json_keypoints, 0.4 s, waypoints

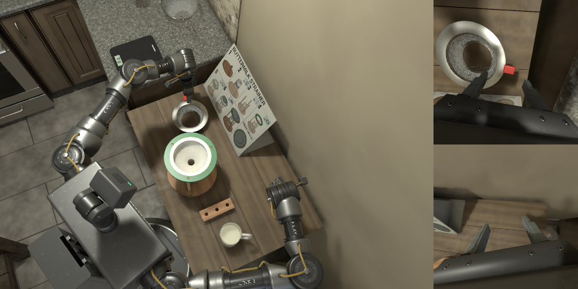R 641 -261 229, 52 0 -86, -1 -100 0, 69. L 659 396 97, -1 0 -100, 46 89 -1, 75. Base. Camera 146 -336 1592, 27 27 -92, 75 -66 3
{"right": {"points": [578.5, -260.1, 331.5, 640.8, -215.8, 228.8, 640.4, -305.2, 228.9]}, "left": {"points": [660.6, 395.8, 216.5, 680.9, 437.8, 96.2, 637.4, 353.4, 96.9]}, "base": [0.0, 0.0, 0.000]}

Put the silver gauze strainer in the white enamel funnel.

{"right": {"points": [565.1, -260.3, 337.6, 628.8, -215.9, 235.8, 628.3, -305.4, 235.8]}, "left": {"points": [648.8, 395.9, 223.7, 670.6, 437.9, 103.7, 627.1, 353.5, 103.8]}, "base": [-1.5, 0.0, 0.000]}
